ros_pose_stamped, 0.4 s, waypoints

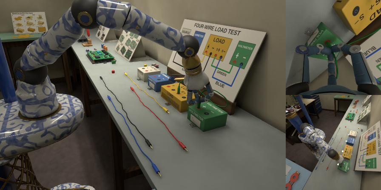R 654 -250 94, 41 10 -90, 88 22 43, 6, tips 0 -15 127, 9 -4 134, -8 -4 134. Base. Camera 137 -855 474, 36 83 -43, 92 -40 0
pose: {position: {x: 0.6536, y: -0.2500, z: 0.0942}, orientation: {x: 0.600, y: 0.769, z: 0.173, w: 0.134}}
gripper: {position: 0.0059}
thumb: {thumb_x: 0.0000, thumb_y: -0.0147, thumb_z: 0.1274}
index: {index_x: 0.0086, index_y: -0.0040, index_z: 0.1342}
middle: {middle_x: -0.0077, middle_y: -0.0038, middle_z: 0.1342}
base: {forward: 0.0000, left: 0.0000, turn_left: 0.000}

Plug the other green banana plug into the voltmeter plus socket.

pose: {position: {x: 0.6537, y: -0.2500, z: 0.0982}, orientation: {x: 0.601, y: 0.769, z: 0.172, w: 0.132}}
gripper: {position: 0.0194}
thumb: {thumb_x: 0.0000, thumb_y: -0.0115, thumb_z: 0.1259}
index: {index_x: -0.0188, index_y: -0.0110, index_z: 0.1117}
middle: {middle_x: 0.0185, middle_y: -0.0106, middle_z: 0.1123}
base: {forward: -0.0002, left: 0.0000, turn_left: 0.000}
